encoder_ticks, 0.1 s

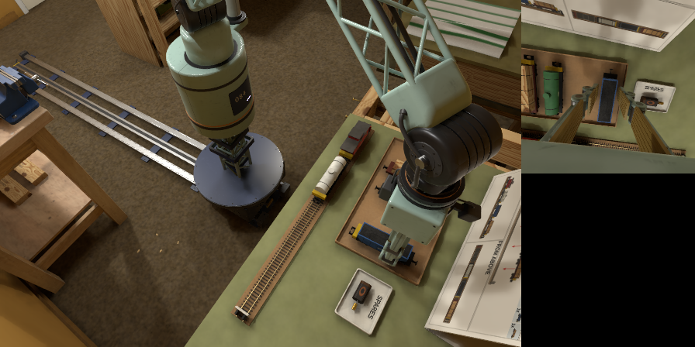R joints 24 45 78 0 57 -26, 858 -374 48, 0 0 -100, 2 -100 0, 50. Torso joints 154. Camera 849 -725 760, -39 41 -82, 82 56 -11
2325,2562,2940,2048,2692,1756,50,154

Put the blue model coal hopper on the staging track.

2325,2563,2946,2048,2682,1756,50,154
